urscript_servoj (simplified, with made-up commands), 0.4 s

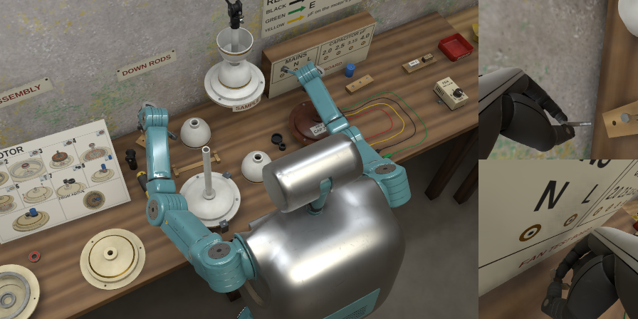R joints 56 14 -8 54 -15 -80 68, 660 -409 888, 13 5 -99, 38 -92 0, 2, tips 18 34 106, 19 57 108, 6 45 63. L joints 66 12 -32 58 16 -65 -18, 725 223 970, 25 43 -87, -86 50 0, 0, tips 16 -37 124, 16 -58 125, 7 -45 63. Torso joints 317. Base. Camera -373 444 2452, 47 -26 -84, -46 -89 1
right: servoj([0.9724, 0.2472, -0.1361, 0.9475, -0.2641, -1.3941, 1.1792])
right: rq_move(250)
right: set_thumb([0.018, 0.034, 0.106])
right: set_index([0.019, 0.057, 0.108])
right: set_middle([0.006, 0.045, 0.063])
left: servoj([1.1518, 0.2009, -0.5650, 1.0148, 0.2816, -1.1401, -0.3197])
left: rq_move(255)
left: set_thumb([0.016, -0.037, 0.124])
left: set_index([0.016, -0.058, 0.125])
left: set_middle([0.007, -0.045, 0.063])
set_torso([0.317])
set_base([0.000, 0.000, 0.0000])

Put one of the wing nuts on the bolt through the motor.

right: servoj([0.9931, 0.2128, -0.0872, 0.8589, -0.3207, -1.3505, 1.1608])
right: rq_move(254)
right: set_thumb([0.018, 0.038, 0.105])
right: set_index([0.019, 0.053, 0.106])
left: servoj([1.1559, 0.1652, -0.5323, 0.9291, 0.2651, -1.1107, -0.3575])
left: set_thumb([0.018, -0.051, 0.119])
left: set_index([0.018, -0.045, 0.120])
set_torso([0.359])
set_base([0.000, 0.000, -0.0001])
